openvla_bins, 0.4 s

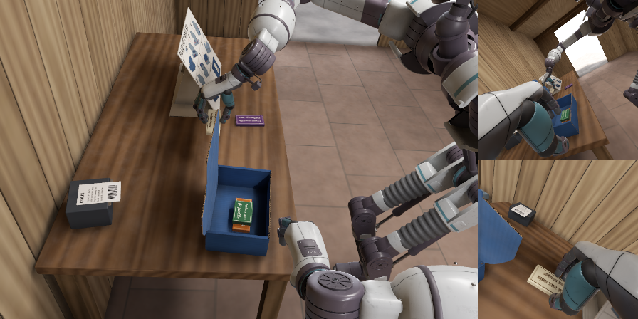R -85 -138 1275, -11 73 67, -99 -8 -8, 38, tips 21 28 153, 30 86 155, 6 87 155. L 116 203 802, -10 43 90, 15 90 -42, 54, tips 21 -21 154, 30 -95 155, 6 -95 155. Base. Camera 1673, 7 -74 -67

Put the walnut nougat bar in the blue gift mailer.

200 142 117 128 129 130 51 128 128 128 128 128 128 128 128 128 128 128 128 128 128 128 116 128 128 128 128 128 128 128 128 128 128 128 128
